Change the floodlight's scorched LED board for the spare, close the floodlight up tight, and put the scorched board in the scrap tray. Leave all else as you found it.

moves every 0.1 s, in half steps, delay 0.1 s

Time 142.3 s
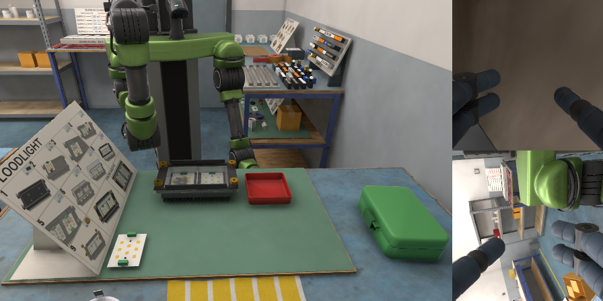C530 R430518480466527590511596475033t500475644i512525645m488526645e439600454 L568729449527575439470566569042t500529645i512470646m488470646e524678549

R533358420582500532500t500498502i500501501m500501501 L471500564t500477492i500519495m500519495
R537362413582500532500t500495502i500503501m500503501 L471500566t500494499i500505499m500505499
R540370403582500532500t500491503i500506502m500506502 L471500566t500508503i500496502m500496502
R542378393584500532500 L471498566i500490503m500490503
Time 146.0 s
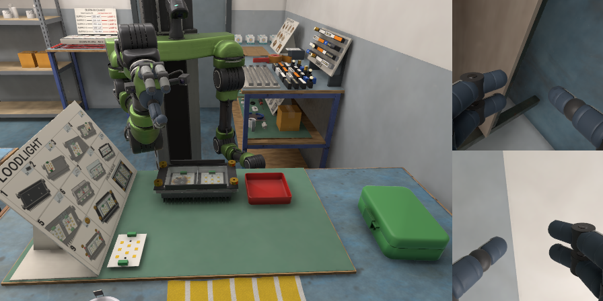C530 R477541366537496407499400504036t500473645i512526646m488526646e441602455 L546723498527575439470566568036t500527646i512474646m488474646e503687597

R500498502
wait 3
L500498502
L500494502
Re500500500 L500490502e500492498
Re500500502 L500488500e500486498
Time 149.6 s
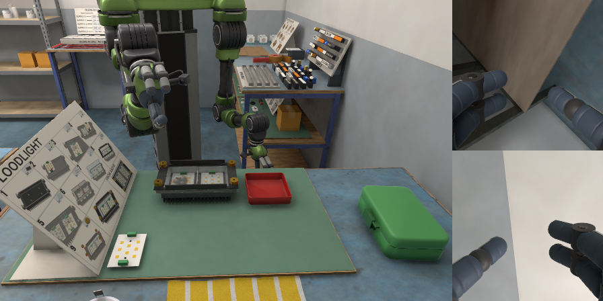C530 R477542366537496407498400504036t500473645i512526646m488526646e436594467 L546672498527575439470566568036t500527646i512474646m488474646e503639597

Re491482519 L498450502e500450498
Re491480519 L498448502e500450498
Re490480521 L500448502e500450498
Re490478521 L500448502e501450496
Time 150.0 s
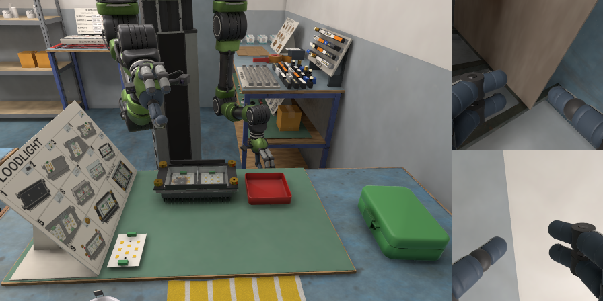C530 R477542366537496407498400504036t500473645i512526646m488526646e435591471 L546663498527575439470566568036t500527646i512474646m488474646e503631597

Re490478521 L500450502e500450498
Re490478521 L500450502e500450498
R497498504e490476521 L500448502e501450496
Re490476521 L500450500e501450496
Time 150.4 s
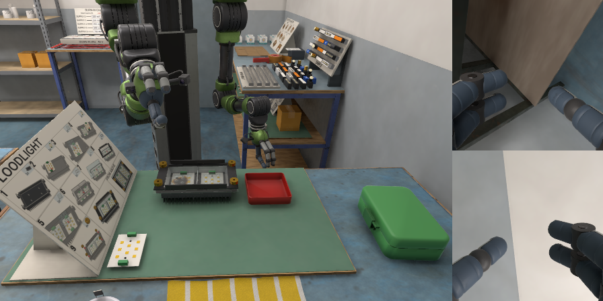C530 R477541366537496407498400504036t500473645i512526646m488526646e433588474 L546655498527575439470566568036t500527646i512474646m488474646e503622597

Re492474521 L500448500e501450496
Re492472521 L500450500e500450498
Re492472521 L500450502e500448498
Re492470521 L500452502e500448498
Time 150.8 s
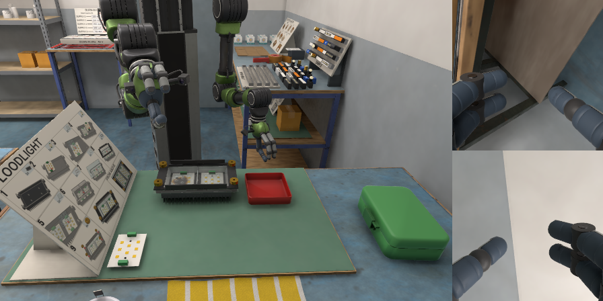C530 R476541366537496407498400504036t500473645i512526646m488526646e432584478 L546646498527575439470567568036t500527646i512474646m488474646e503613597

Re492470521 L500452502e500448500
Re493468519 L500454502e500448500
Re493468519 L498456502e500450500
Re493472517 L498460502e500456498
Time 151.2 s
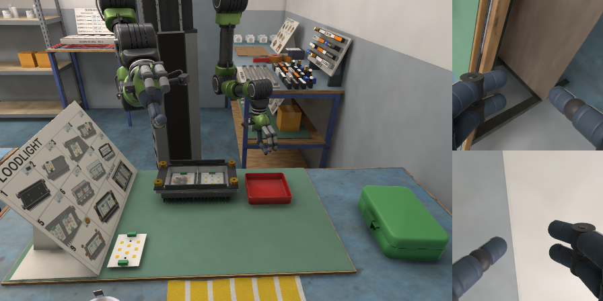C530 R476541366537496407498400504036t500473645i512526646m488526646e430578482 L546638498527575439470566568036t500527646i512474646m488474646e503603597

Re494474513 L500462502e500460498
R500498502e496476512 L500464502e501466496
Re496476510 L500464502e501468496
Re496478510 L500468502e501470496
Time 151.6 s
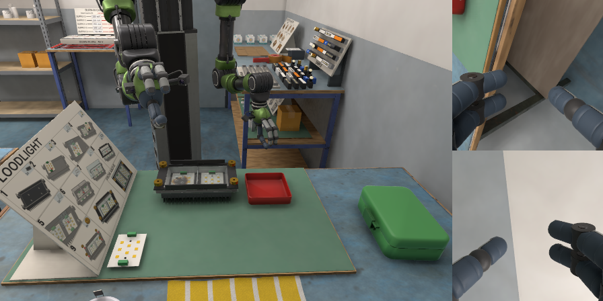C530 R477542366537496407499400504036t500473645i512526646m488526646e429574485 L546631498527575439470566568036t500527646i512474646m488474646e503596597

R499496504e496480510 L500470500e501472496
Re497482508 L500474502e501476496
Re497484506 L500476502e501478496
L500478502e500482498
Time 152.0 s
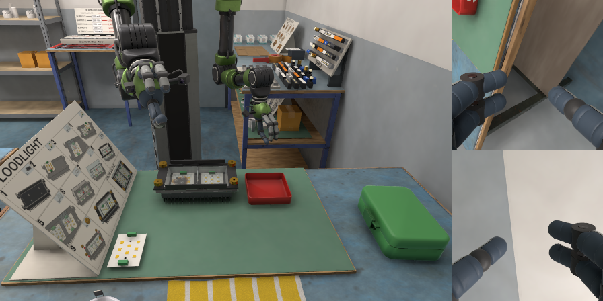C530 R477541366537496407498400504036t500473645i512526646m488526646e428571487 L546626498527575439470566568036t500527646i512474646m488474646e503591597

L500482502e501484496
L500486500e501488496
L500488500e501490496
hold
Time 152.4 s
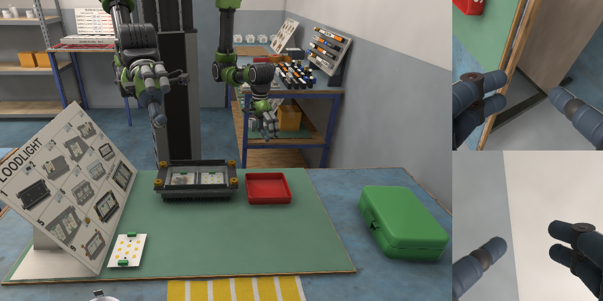C530 R477541366537496407499400504036t500473645i512526646m488526646e428569488 L546624498527575439470566568036t500527646i512474646m488474646e503588597

L498494502
hold
hold
hold
hold
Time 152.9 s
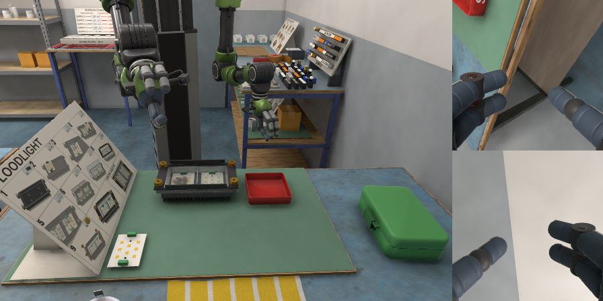C530 R477541366537496407499400504036t500473645i512526646m488526646e427568489 L546623498527575439470566568036t500527646i512474646m488474646e503587597

L500496502
R500498502e500492500 L500492502e500492498
Re500488502 L500486502e500486498
Re497484506 L500480502e500480498
Re497482506 L500478502e500478498
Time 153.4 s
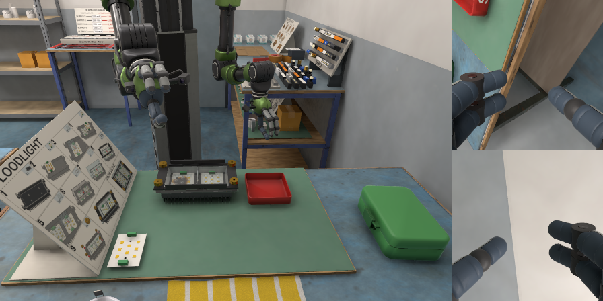C530 R477541366537496407498400504036t500473645i512526646m488526646e427567489 L546621498527575439470566568036t500527646i512474646m488474646e503586597

Re497480508 L500472502e501474496
Re496476510 L500468502e501470496
Re496472510 L500464502e501466496
Re496470512 L500460502e501460496
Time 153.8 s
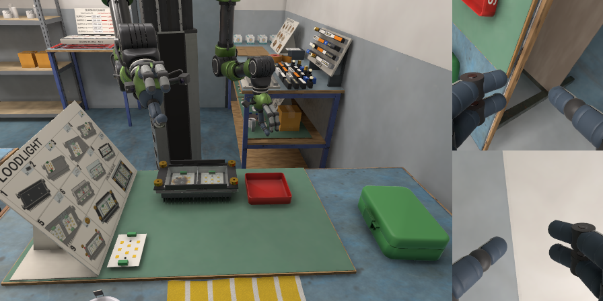C530 R477541366537496407498400504036t500473645i512526646m488526646e427564490 L546617498527575439470566568036t500527646i512474646m488474646e503582597

Re494466511 L500456502e501458496
Re494462513 L500454502e501454496
Re494460513 L500450502e500452498
Re494458513 L500448502e501450496
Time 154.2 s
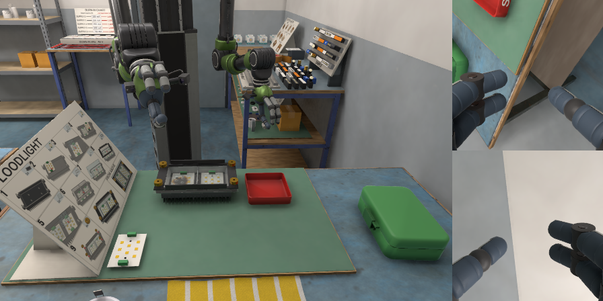C530 R477541366537496407498400504036t500473645i512526646m488526646e426559493 L546609498527575439470566568036t500527646i512474646m488474646e503574597

R500500502e496458512 L498446502e501450496
Re496458512 L498446502e503450496
Re496458510 L498444502e503450496
Re496456510 L500444502e503450496
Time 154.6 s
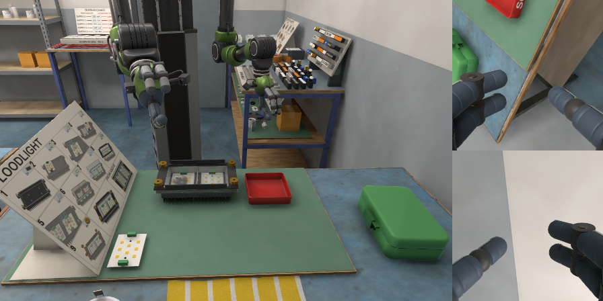C530 R477541366537496407498400504036t500473645i512526646m488526646e425551495 L546600498527575439470566568036t500527646i512474646m488474646e503565597

Re497454508 L500442502e503450496
Re497454508 L500444502e503450496
R497498504e497454508 L500446502e503450496
Re497454506 L500448502e501450496
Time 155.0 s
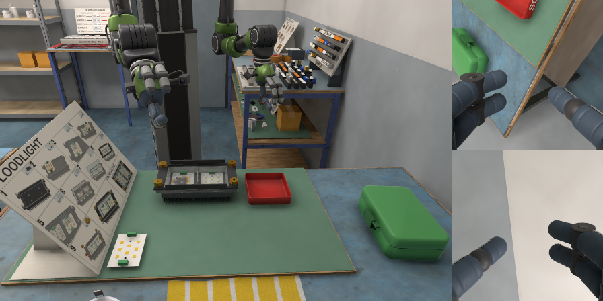C530 R477541366537496407498400504036t500473645i512526646m488526646e424544497 L546590498527575439470566568036t500527646i512474646m488474646e503557597

Re497452504 L500448502e501450496
Re500452502 L500450502e501450496
Re500450502 L500452502e500450498
Re500450500 L500456502e500450498
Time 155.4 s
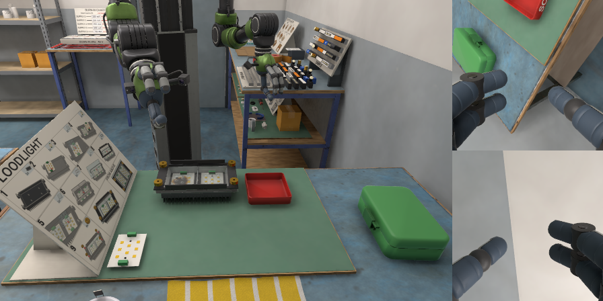C530 R476541366537496407498400504036t500473645i512526646m488526646e424536498 L546581498527575439470566568036t500527646i512474646m488474646e503548597

Re500450500 L500460502e500450500
Re500454498 L500464502e500454498
R500496502e500460498 L498466502e500462498
Re501468496 L498470502e500470498
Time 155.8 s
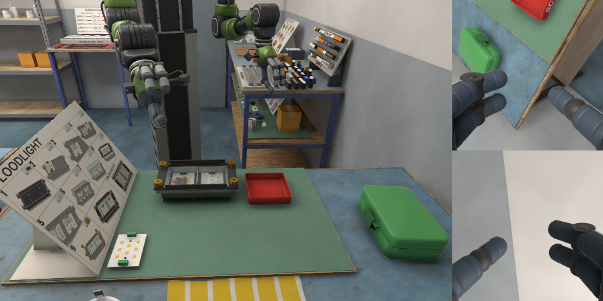C530 R477541366537496407498400504036t500473645i512526646m488526646e423527499 L546574498527575439470566568036t500527646i512474646m488474646e503539597

L498474502e501478496
L500480502e501482496
L500484502e501488496
R499496504 Le501492496
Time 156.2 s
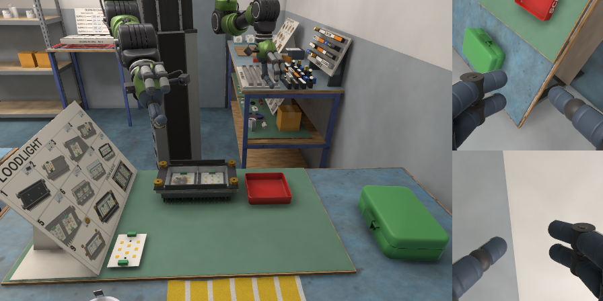C530 R477541366537496407498400504036t500473645i512526646m488526646e423523499 L546570498527575439470566568036t500527646i512474646m488474646e503534597

L500494502
hold
hold
hold
B505502493
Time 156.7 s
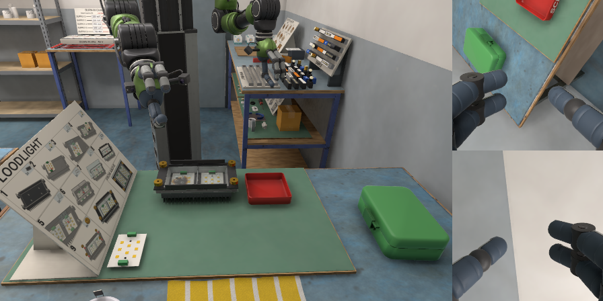C530 R477541366537496407498400504036t500473645i512526646m488526646e423522499 L546569498527575439470566568036t500527646i512474646m488474646e503533597

B516505480
B528509466
B538512454
B545514444
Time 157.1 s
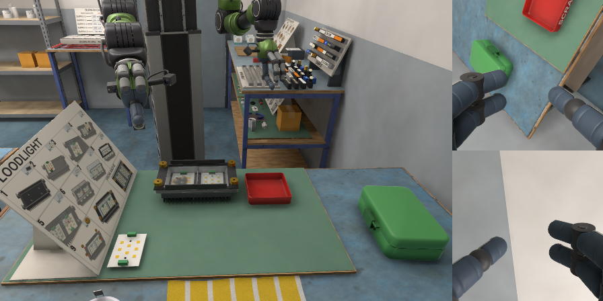C530 R466540360530496405498400504036t500473645i512526646m488526646e423522495 L545568486523574437475567570036t500527646i512474646m488474646e508533590

B550515438
B551515437
B548514441
B542512447
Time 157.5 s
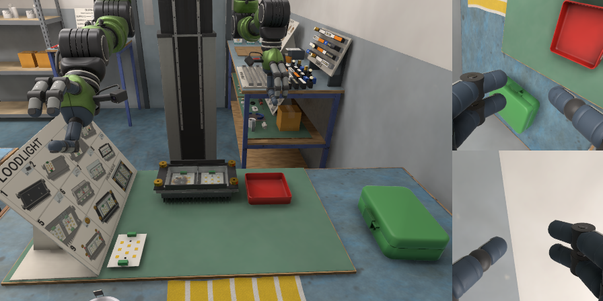C530 R440542341512496401500400504036t500473645i512526646m488526646e422522484 L541570451510575435488566574036t500527646i512474646m488474646e521533562

B534510457
B523507470
R497494508500500500500 B511503485
hold
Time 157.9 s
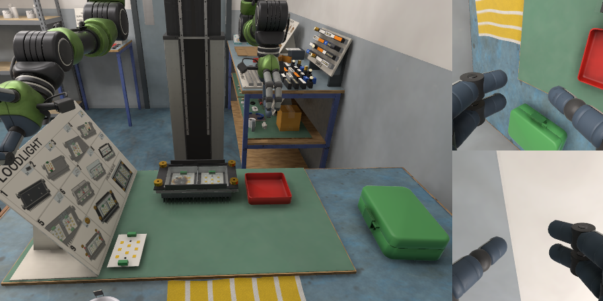C530 R421542333501496400500400504036t500473645i512526646m488526646e419522478 L533569431503575434497566575036t500527646i512474646m488474646e528533541

hold
hold
hold
hold
